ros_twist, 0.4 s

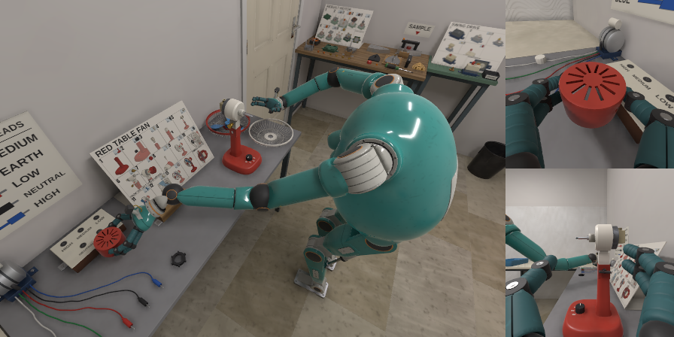R 531 -123 220, 1 92 39, 100 -3 5, 89, tips 0 -54 146, 12 52 147, -12 53 147. L 643 654 89, 39 86 -34, 91 -41 0, 75, tips 0 49 145, 12 -43 146, -12 -42 146. Base. Camera 88 746 796, 34 -61 -71, -86 -51 2

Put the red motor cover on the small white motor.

right_twist: {linear: {x: 0.000, y: 0.000, z: 0.000}, angular: {x: 0.00, y: 0.00, z: 0.00}}
right_gripper: {position: 0.090}
right_thumb: {thumb_x: 0.000, thumb_y: 0.000, thumb_z: 0.000}
right_index: {index_x: 0.000, index_y: 0.000, index_z: 0.000}
right_middle: {middle_x: 0.000, middle_y: 0.000, middle_z: 0.000}
left_twist: {linear: {x: 0.030, y: -0.048, z: 0.073}, angular: {x: 0.42, y: 0.23, z: -0.07}}
left_gripper: {position: 0.060}
left_thumb: {thumb_x: 0.000, thumb_y: 0.000, thumb_z: 0.002}
left_index: {index_x: 0.000, index_y: 0.000, index_z: 0.000}
left_middle: {middle_x: 0.000, middle_y: -0.002, middle_z: 0.003}
cmd_vel: {linear: {x: 0.000, y: 0.000}, angular: {z: 0.000}}
